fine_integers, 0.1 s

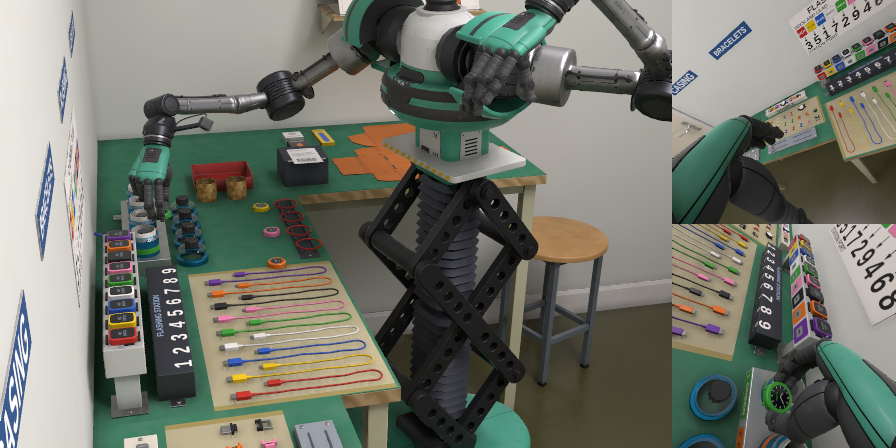R 571 -198 916, -2 0 -100, 59 81 -1, 31, tips 15 22 125, 24 68 125, 7 68 125, -10 43 56, -22 41 51. L 236 476 1279, 0 0 -100, -100 0 0, 96, tips 15 12 123, 21 -106 124, 4 -106 125, -13 -107 122, -28 -104 102. Base. Camera 1070 1506 1634, -44 -81 -39, -88 47 0
57102,-19810,91608,-9684,-29736,75,3137,1497,2165,12469,2426,6787,12544,672,6817,12526,-1008,4254,5588,-2181,4093,5099,23613,47572,127910,22228,-22196,-15,9600,1508,1200,12309,2108,-10568,12423,399,-10622,12529,-1252,-10687,12155,-2812,-10442,10219,0,0,0

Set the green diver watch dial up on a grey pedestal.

60859,-18740,91090,-9914,-29845,132,1694,1650,3645,12184,2327,6171,12391,650,6146,12325,-1058,4205,5595,-2137,4094,5094,23592,47576,127907,22221,-22191,-8,9600,1508,1198,12309,2108,-10568,12423,399,-10622,12529,-1252,-10687,12155,-2812,-10442,10219,11,-6,-1
